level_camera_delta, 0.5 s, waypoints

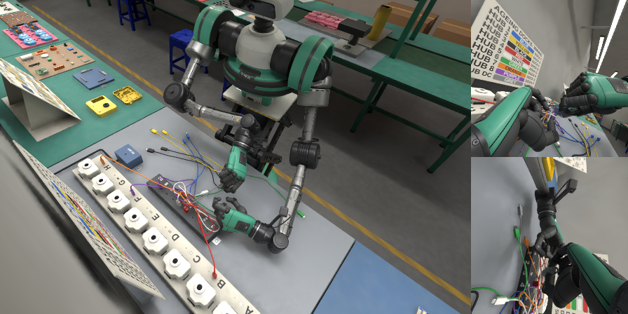R -9 680 481, -67 70 -25, 30 -6 -95, 0, tips 18 36 107, 19 57 108, 6 45 63, -10 42 56, -22 42 51. L -3 700 450, -48 20 85, 80 50 33, 10, tips 18 -29 107, 17 -66 108, 7 -44 74, -10 -40 66, -21 -39 59. Base. Camera 796, 4 74 67, 100 -6 0

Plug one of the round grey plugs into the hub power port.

R464500511497516486500t503522484i504479486m500499500r500499501l500500500 L516488488487490484501t500500499i500499500m500500500r500500500l500500500 B500500500
